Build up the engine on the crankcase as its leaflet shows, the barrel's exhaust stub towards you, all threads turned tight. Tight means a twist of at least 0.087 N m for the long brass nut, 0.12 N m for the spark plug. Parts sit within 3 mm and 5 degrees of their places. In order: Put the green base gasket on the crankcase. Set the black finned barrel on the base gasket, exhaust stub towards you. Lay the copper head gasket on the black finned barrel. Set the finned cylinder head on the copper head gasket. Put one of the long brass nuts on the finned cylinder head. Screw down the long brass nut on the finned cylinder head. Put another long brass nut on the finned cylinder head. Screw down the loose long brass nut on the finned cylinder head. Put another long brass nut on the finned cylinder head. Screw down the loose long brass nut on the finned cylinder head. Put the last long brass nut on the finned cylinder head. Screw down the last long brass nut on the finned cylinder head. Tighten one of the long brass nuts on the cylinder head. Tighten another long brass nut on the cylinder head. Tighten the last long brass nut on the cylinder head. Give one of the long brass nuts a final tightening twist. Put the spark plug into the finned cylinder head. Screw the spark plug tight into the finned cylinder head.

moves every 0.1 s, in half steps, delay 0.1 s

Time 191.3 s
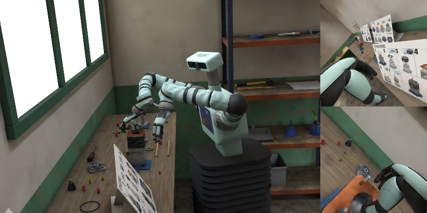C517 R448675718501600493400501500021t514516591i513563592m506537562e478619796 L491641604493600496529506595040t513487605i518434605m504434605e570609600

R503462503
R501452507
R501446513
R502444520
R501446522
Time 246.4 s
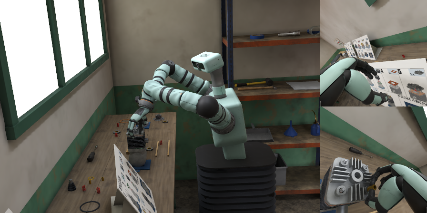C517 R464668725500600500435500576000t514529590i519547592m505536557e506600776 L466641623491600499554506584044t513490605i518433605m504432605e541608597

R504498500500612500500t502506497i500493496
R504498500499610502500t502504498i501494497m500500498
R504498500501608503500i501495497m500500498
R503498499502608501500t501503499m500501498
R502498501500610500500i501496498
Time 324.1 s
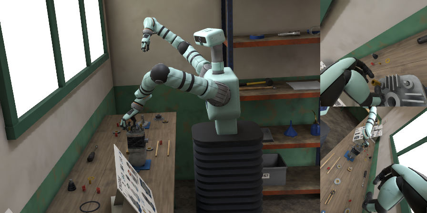C517 R470586858491600502462499408012t514522591i514557592m506536563e536585863 L448668711500600501577499563013t515478591i514444591m505463558e496586665

L504498500498392499500m500501503
L503500499500392500500t500499500m500500502
L503498499500394500500
L503498499498394499500
L503498499498394499500
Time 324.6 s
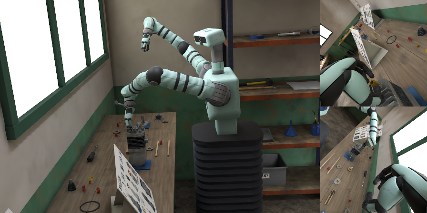C517 R470586858491600503462499408012t514522591i514557592m506536563e536585863 L448667711500600500484500599012t514478591i514443591m505463562e491591684

L502498501500396500500
L502498501502396501500
L501498498500394500500
L502500496500396500500
L502500496500396500500
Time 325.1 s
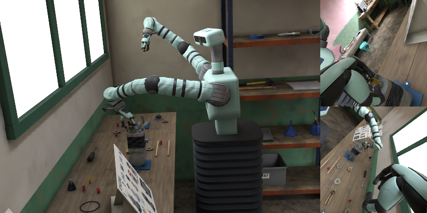C517 R470586858491600503462499408012t514522591i514557592m506536563e536585863 L448667712500600499407500537012t515478591i514443591m505463562e487603689

L502498494500396500500
L502498494502396501500t500498500i500502500
L502498494501394503500t500495500i500504501
L502498494501394503500
L502496496501394503500i500505500
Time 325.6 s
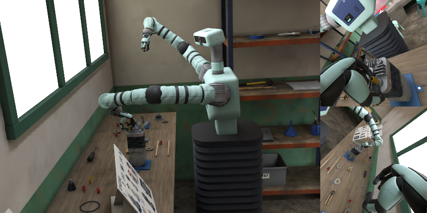C517 R470586858491600502462499408012t514522591i514557592m506536563e536585863 L447668712501600498420499440008t515475591i514445592m505463562e488611668

L502494496504400502500i500500499
L503496499506438502500t500499500i500499499
L503498499504480502500t500499500
Lt500498500
L500500500501508503500t500497500
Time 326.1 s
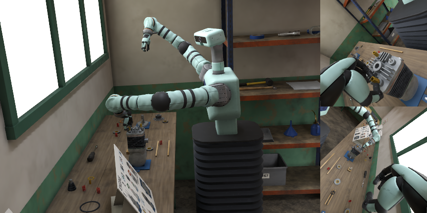C517 R471586858491600503462499408012t514522591i514557592m506536563e536585863 L448668711501600500466500406005t515472591i515446591m505463562e495614649

L502500501499548502500t500500499i500502499
L504498500500588500500t501497498i501506498m500500498
L504496502500606500500t500499500i501505500m499500500
L504496502499610502500t500500499i500502499
L504496500499610502500t500496498i501505497m500500499
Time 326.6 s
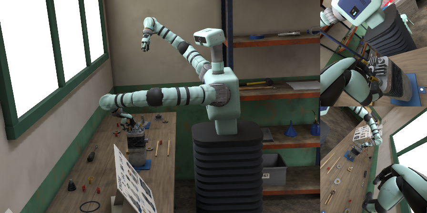C517 R470586858491600503462499408012t514522591i514557592m506536563e536585863 L448668712500600500415500447002t515470590i515447592m505463561e489613664

L505496498500610500500t501492496i502509495m500500497
L504496495497610501500t501492496
L504496495497610501500t501492497i502510496m500500497
L504496495497610501500m500500497
L503496493497610501500t502492496i501510495
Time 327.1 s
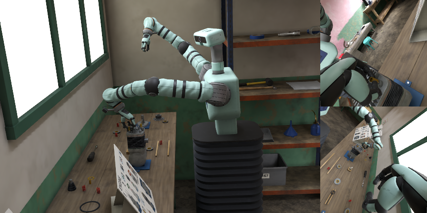C517 R471586858491600502462499408012t514522591i514557592m506536563e536585863 L448668712500600500412500547000t514467589i516449591m505463558e487605687

L503498493498608499500t502491496i501511495m500500497
L501498492500608500500t503490495
L501498492500608500500m500500498
L501498492500608500500m500500498
L501498492500608500500e516468448
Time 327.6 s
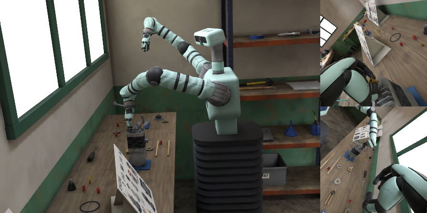C517 R471586858491600502462499408012t514522591i514557592m506536563e536585862 L449668712499600499497501600000t513469590i515450591m505463555e490593686

L499498491501606498500t503490494i502508495m500499498
L499498491503606499500t503490495i502507496
L499498491503608499500
L499498493502608501500i500505497
L498498495502608501500
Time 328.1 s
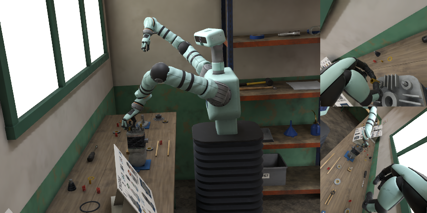C517 R471586858491600502462499408012t514522591i514557592m506536563e536585862 L449668711500600500585500553001t515470590i517452591m505462553e496585668

L498498495501608498500
L498498495503600499500
L498496495504560502500t500489494
L500496496502520501500i501506497
L499496497
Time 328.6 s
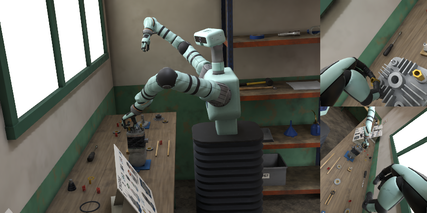C517 R471586858491600503462499408012t514522591i514557592m506536563e536585862 L449668711500600500597500476000t517469590i515451591m505462553e503587649

hold
Lt500493496i501504498
L497496497503494499500t500497499i500502499
L496494498503488499500t500501500i500499500
L498494499502486501500t500501500
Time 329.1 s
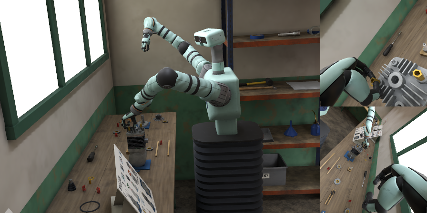C517 R471586858491600502462499408012t514522591i514557592m506536563e536585862 L449668711500600500597500478001t516470591i515451591m505462553e503588648

L499494497500480500500t500502500i499497500
L501496498500446500500t500502499i499497500
L501496498500410500500t500505500i499494500m500500501
L502496501500394500500t499506500m500501505
L504498502500390500500t499506500m500502506
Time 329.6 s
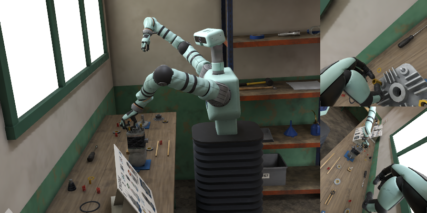C517 R471586858491600503462499408012t514522591i514557592m506536563e536585862 L448668711500600501596499529009t516475591i515446591m505462553e500586656

L504498502499390502500t499504499m500501506
L503498499497390501500t499500499m500500505
L503498497498390499500m500500504
L505498498500390500500m500500503
L504498500500390500500
